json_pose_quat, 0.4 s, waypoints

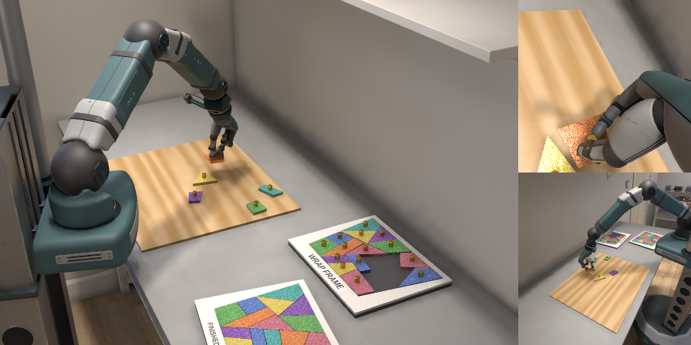R 364 550 73, -28 -15 -95, 67 68 -31, 6, tips 20 20 125, 19 42 117, 5 40 64. Base. Camera 303 -1335 985, 8 88 -46, 99 -11 -4
{"arm": {"position": [0.364, 0.550, 0.073], "rotation": [0.104, -0.382, -0.910, 0.125], "gripper": 0.006, "thumb": [0.020, 0.020, 0.125], "index": [0.019, 0.042, 0.117], "middle": [0.005, 0.040, 0.064]}, "base": [0.000, 0.000, 0.000]}

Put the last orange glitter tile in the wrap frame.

{"arm": {"position": [0.450, 0.424, 0.073], "rotation": [0.081, -0.414, -0.897, 0.132], "gripper": 0.000, "thumb": [0.020, 0.024, 0.125], "index": [0.020, 0.039, 0.115]}}
